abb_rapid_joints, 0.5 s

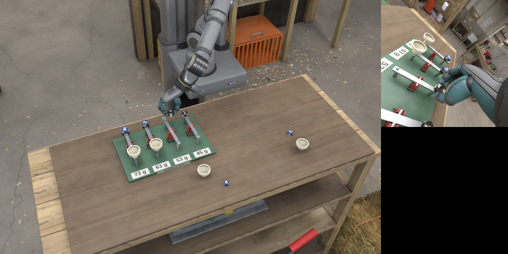R joints -35 24 -70 109 -15 49 79, 389 -258 130, 2 1 -100, -19 -98 -1, 19, tips 13 24 104, 20 56 105, 6 55 104. Torso joints 531. Base. Camera 1425 -585 1160, -65 25 -72, 37 93 -1
MoveAbsJ [-35.4,24.4,-70.1,109.4,-14.5,48.8,79.2], vmax, fine, tool0;
g_MoveTo 18.9;
Set_thumb [12.9,23.8,103.9];
Set_index [19.5,55.6,104.8];
Set_middle [5.6,54.9,104.4];
Set_torso [531.4];
Set_base [0.0,0.0,0.0];

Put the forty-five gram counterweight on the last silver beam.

MoveAbsJ [-31.5,27.5,-69.6,110.4,-12.5,48.0,81.1], vmax, fine, tool0;
g_MoveTo 4.3;
Set_thumb [13.6,34.5,101.0];
Set_index [18.7,49.0,103.0];
Set_middle [5.4,49.5,102.6];
Set_base [0.0,-0.1,0.0];
